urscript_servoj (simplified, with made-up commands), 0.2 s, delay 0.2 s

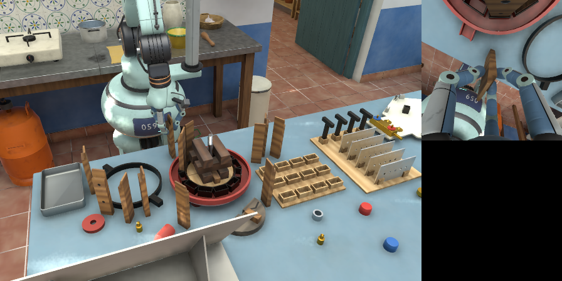R joints 2 3 140 7 29 82, 290 3 113, 1 5 -100, 0 -100 -5, 18, tips 0 -21 147, 11 7 147, -15 8 146. Torso joints 280. Base. Camera 1129 -180 687, -75 29 -59, 36 93 1
servoj([0.0346, 0.0594, 2.4349, 0.1170, 0.5113, 1.4322])
rq_move(223)
set_thumb([0.000, -0.021, 0.147])
set_index([0.011, 0.007, 0.147])
set_middle([-0.015, 0.008, 0.146])
set_torso([0.280])
set_base([0.000, 0.000, 0.0000])

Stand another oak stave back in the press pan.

servoj([0.1699, 0.0617, 2.2576, 0.0985, 0.6956, 1.3247])
rq_move(204)
set_thumb([0.000, 0.014, 0.124])
set_index([-0.025, -0.015, 0.113])
set_middle([0.022, -0.013, 0.114])
